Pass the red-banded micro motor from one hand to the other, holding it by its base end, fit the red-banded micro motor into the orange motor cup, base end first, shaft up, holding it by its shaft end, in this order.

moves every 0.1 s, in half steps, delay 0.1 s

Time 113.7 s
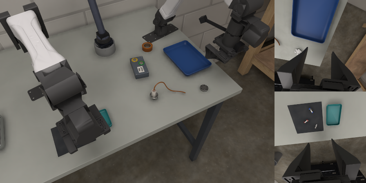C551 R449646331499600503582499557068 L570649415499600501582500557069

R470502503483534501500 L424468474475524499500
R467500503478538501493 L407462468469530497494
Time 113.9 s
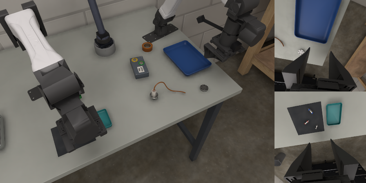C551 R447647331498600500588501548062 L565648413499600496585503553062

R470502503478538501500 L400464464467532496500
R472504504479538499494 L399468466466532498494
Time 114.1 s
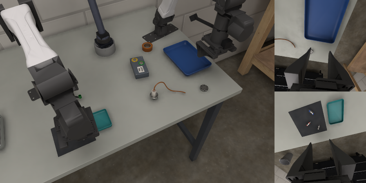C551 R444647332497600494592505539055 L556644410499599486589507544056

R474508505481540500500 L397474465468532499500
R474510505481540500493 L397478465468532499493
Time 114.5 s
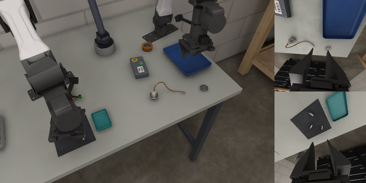C551 R440649333494599484599508515042 L537640403495594467596513523043

R472512504478538501500 L395482465466530498500
R475512503480538502494 L397484465467530496494
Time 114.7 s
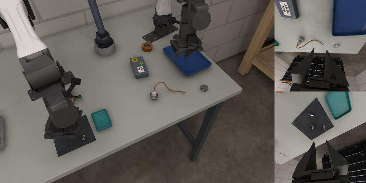C551 R437650333492597479600509503035 L527639400493591458598514512037

R479514503481538500500 L400488464467530496500
R482516506481536500495 L397490465469530497494
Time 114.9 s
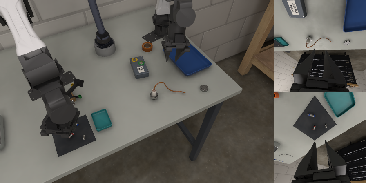C551 R435652334488596475599510490029 L518637396489586450599513501031

R482518506479536499500 L396498466469532497500
R482518503479536499500 L395506465470534495497
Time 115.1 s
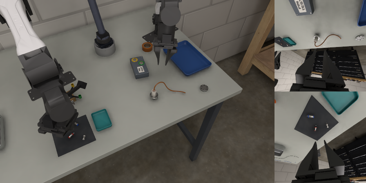C551 R434654335485595471597509479024 L508637392485581443599512490025

R485520502479536499500 L393512467471534494500
R487520502480538502500 L395508465470534495500
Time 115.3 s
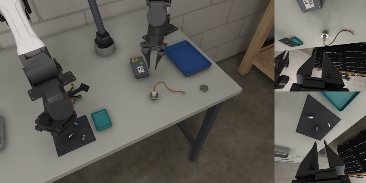C551 R432656335482593468594507467024 L498638389479575438597509479022

R489522503480538502500 L396514463472532496500
R490522501481536500500 L398524467473530495500
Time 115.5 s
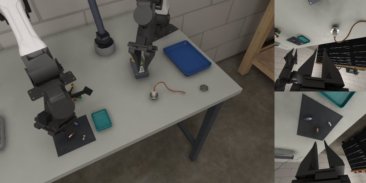C551 R431658335477591465589506455024 L488637385473568432594505468022

R490526501483534501500 L405530474475528494500
R493530500485528502500 L417528479479526496500
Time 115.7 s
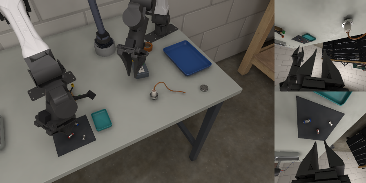C551 R430660335472589463583503445024 L479638382467562429591501459022

R496526500489520503500 L435524483483522497500
R497518501 L449520487488516497500
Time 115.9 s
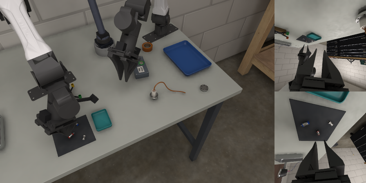C551 R429662335469587462578501438024 L471640380462557427588497452022

L466518493492512497500
hold
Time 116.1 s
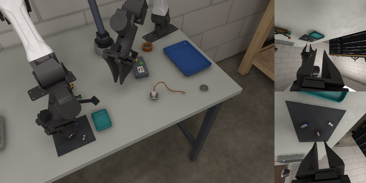C551 R429663335468586462577500436024 L467640378459554426585494448022

L492516502
hold
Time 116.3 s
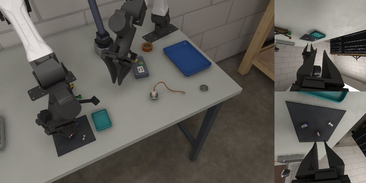C551 R429663335468587462577500436024 L466640378458553426585494447022

hold
R498516503501498506500
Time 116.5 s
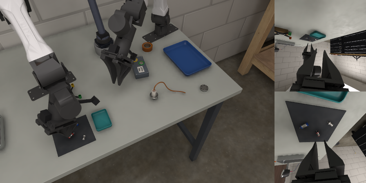C551 R429663335468587462577500436024 L466640378458553426585494447022

R495526504503494511500
R495532504502492513500
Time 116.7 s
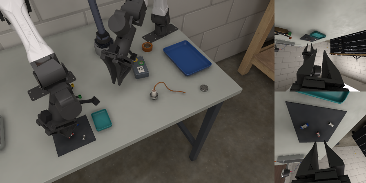C551 R429664336467586462577501436024 L466640378458553426585494447022

R496530502502492513500
R499526502501494510500
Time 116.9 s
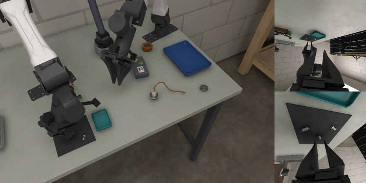C551 R429667336465585462578505438024 L466640378458553426585494447022

R497524501
R497520501
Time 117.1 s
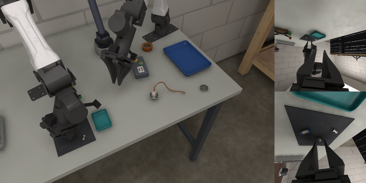C551 R429669336463585461579506439024 L466640378458553426585494447022

R497516501
hold
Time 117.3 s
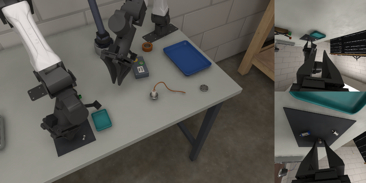C551 R429670336463585461579507439024 L466640378458553426585494447022

hold
R497512501501498503483
hold
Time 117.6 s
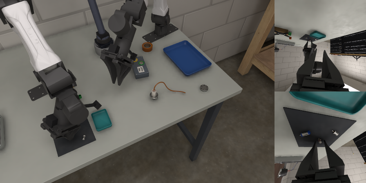C551 R429670336463585461579507439024 L466640378458553426585494447022

hold
R494512506502498504497
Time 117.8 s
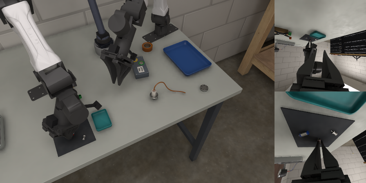C551 R429670335464584461579506439008 L466640378458553426585494447022

R494506506503498502500
R497482505505500496500
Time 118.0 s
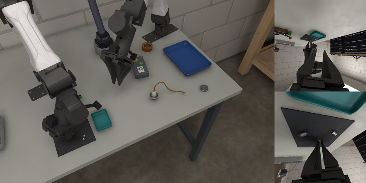C551 R429670335464584460579505439007 L466640378458553426585494447022

R499460506508502486500
R503446507513502475500
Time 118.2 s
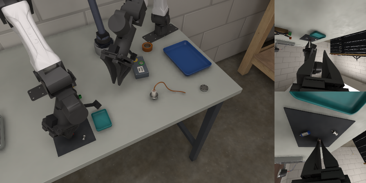C551 R429669336464586463579506439007 L466640378458553426585494447022

R506446506516502467500 L494510501501502498500
R506454513517502466500 L484500495497504498500
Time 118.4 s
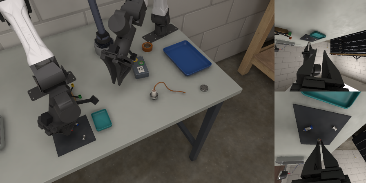C551 R429664337471590467579503438007 L466640378458553426585494447022

R505460519519502465500 L471490489493506500500
R505464526521500466500 L460484485491508499500
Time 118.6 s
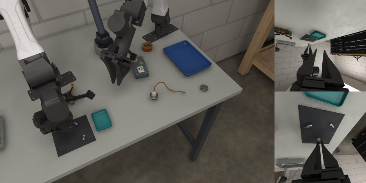C551 R429661339481594473578498438007 L465640378458553426584493447022

R504466528522500464500 L452478482488508500500
R501474536523502467500 L445478482487510499500
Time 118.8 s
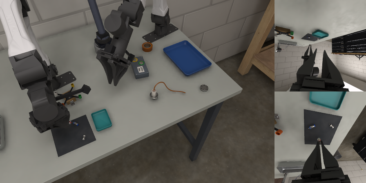C551 R430659341492598481577494437007 L462640377456551426583492445022

R498478541524502465500 L441480482486512500500
R500478542524502465500 L437482480486512500500
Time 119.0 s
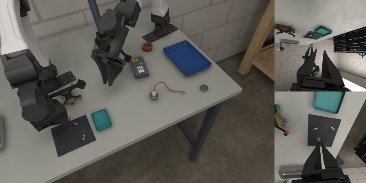C551 R430657345502599488576491436007 L457638376453549426581490442022

R500480542524502465500 L438484478487512499500
R500482545524502465500 L439486481487512499500
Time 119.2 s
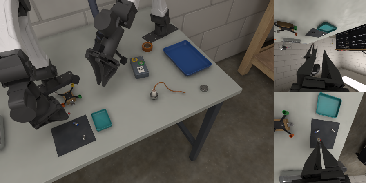C551 R430655348513599495574487434007 L452636375451545426579487440022

R500482545526502466500 L441488482488512500500
R500484545526502466500 L442490483488512500500
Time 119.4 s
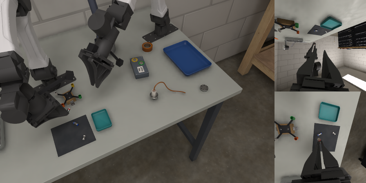C551 R430653351524597502572484432007 L447635373448543426576485437022

R501486543527502465500 L444490484491512499500
R502490546527502465500 L446494485491512499500
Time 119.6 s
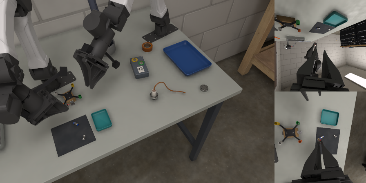C551 R430651355535593509569481431007 L442635372445541427574483435022

R501488543528502466500 L450498486491510499500
R504486540526502466500 L456502487491508499500
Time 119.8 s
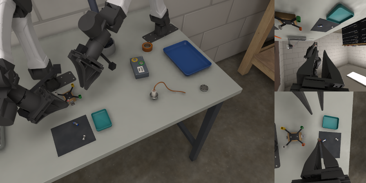C551 R430650359545588516567479429007 L438634371443539428572481433022

R502488534522502469500 L461506487493508500500
R503492525514502481500 L468508487493508500500
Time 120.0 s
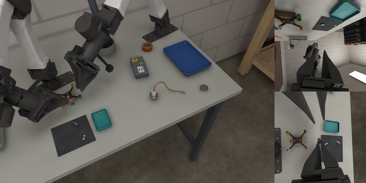C551 R431649362554582521564477426007 L435634370442538428571480432022

R500496514 L475512487
L490520486497504498500
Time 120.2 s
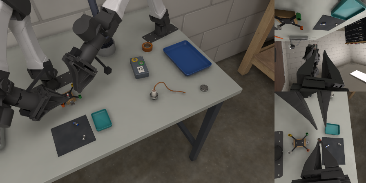C551 R431648363558578523562477425007 L433635369441537428570478431022

L498524487
L498518492
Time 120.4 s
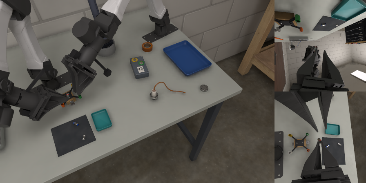C551 R431648363558578524562477425007 L433637368441537428569478431022

hold
hold
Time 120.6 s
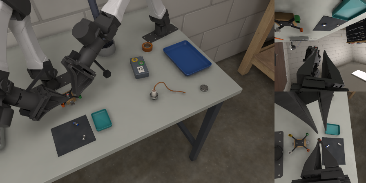C551 R430648363558578524562477425007 L432637367440536428569477431022

hold
R517504506507496488500
R532508506509492477500
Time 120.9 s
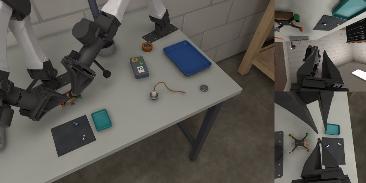C551 R431648363558578524562477425007 L432637367440535428569477431022

R537510504511492474500
R535506508510494476500
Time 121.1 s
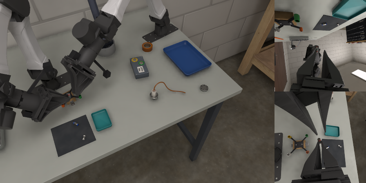C551 R433649364562574527562475426007 L432637367440535428569477431022

R528502508505496484500
R520500510
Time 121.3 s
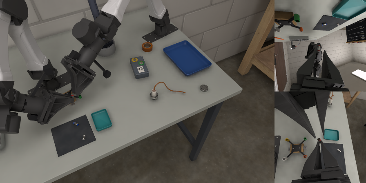C551 R436650364566569530562473426007 L432637367440535428569477431022

R514502508500500496500
R510502506
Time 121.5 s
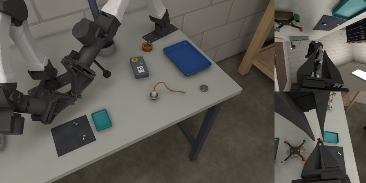C551 R438650365568567531562472427007 L432637367440535428569477431022

hold
hold
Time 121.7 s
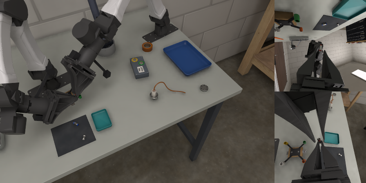C551 R439650365568566532562472426007 L432637367440535428569477431022

hold
L503516499502502497478
hold
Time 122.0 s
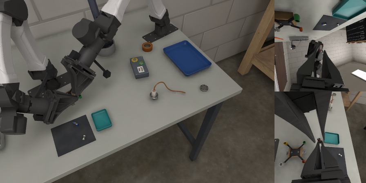C551 R439650365568566532562472426007 L432637367440536428569477431022

hold
hold
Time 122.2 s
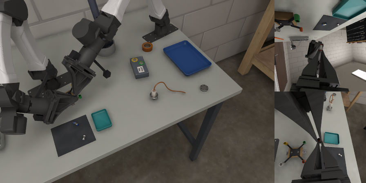C551 R439650365568566532562472426007 L432637367440536429568477431007

R503496502498500499515 L504516498
hold
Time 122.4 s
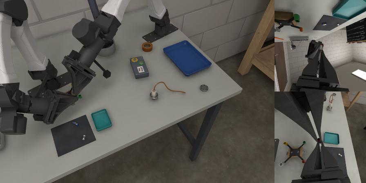C551 R439650365568566532562472426007 L432637367440536429569477431007

hold
hold
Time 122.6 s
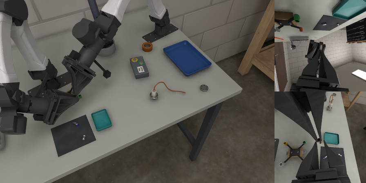C551 R439650365568566532562472427022 L432637367440536429569477431007

R490504489500502500500
R469516467501506503500
R443522444501514506500 L487514502508500498500
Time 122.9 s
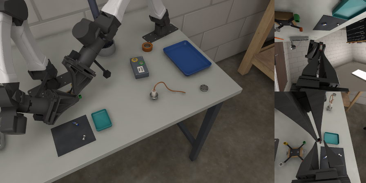C551 R438650365568566531561471426022 L432637367440536429569477431007

R427516429500526507500 L461512506519498500500
R422506433502534508500 L436512505529494502500
